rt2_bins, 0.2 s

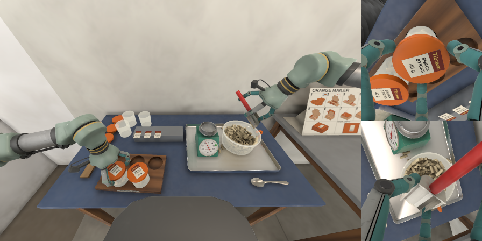R 539 -299 1049, 27 37 -89, 73 -68 -7, 88, tips 0 -11 147, 67 40 145, -53 42 145. L 363 278 881, -1 1 -100, 34 94 1, 83, tips 0 49 146, 44 -25 147, -43 -25 146. Base. Head 0 40. Camera 110 0 1368, 76 0 -65, 0 -100 0

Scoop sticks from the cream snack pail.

0 128 128 128 128 128 128 123 128 128 128 128 128 128 128 128 128 128 128 128 128 128 128 80 128 133 128 132 125 128 124 126 128 128 128 128 128 128
